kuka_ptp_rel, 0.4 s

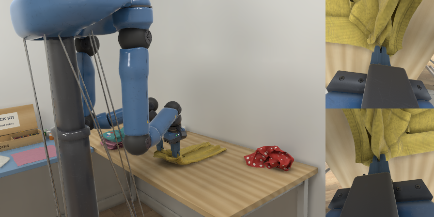R joints -28 -13 119 3 -98 -62, 336 -67 867, 9 11 -99, 100 0 9, 4. L joints -29 -13 118 3 -98 -61, 337 63 866, 9 -10 -99, -100 0 -9, 2. Torso joints 737. Base. Camera -477 -1143 1368, 56 80 -20, 81 -59 -7

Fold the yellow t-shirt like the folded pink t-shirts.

R: PTP_REL {A1 1.98, A2 3.98, A3 1.89, A4 -0.91, A5 -3.63, A6 -2.19}
R: GRIP(0.0)
L: PTP_REL {A1 1.90, A2 3.80, A3 2.07, A4 -1.07, A5 -3.36, A6 -2.16}
L: GRIP(0.0)
